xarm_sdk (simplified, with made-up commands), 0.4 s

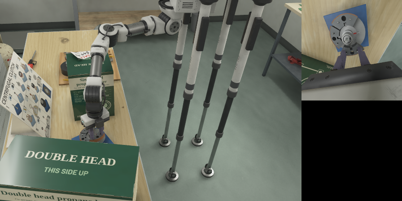R 627 508 117, 0 0 -100, -86 -51 0, 36. Base. Camera 556 1378 1035, -14 -76 -64, -99 13 6
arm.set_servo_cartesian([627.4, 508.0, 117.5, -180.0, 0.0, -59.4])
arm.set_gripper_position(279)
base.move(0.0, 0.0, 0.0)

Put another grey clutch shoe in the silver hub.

arm.set_servo_cartesian([627.6, 507.9, 112.4, -179.9, 0.0, -59.5])
arm.set_gripper_position(194)
base.move(0.1, -0.1, 0.0)
